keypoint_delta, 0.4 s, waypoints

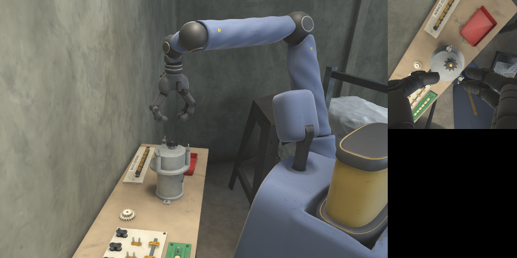R -61 397 1049, 0 100 0, 87 0 50, 47, tips 0 -36 158, 15 34 160, -15 34 160. Base. Camera 695, 1 38 93, 100 -4 0

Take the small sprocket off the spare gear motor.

R498594495494501501504501501t500500501i500500500m500500500 B500500500
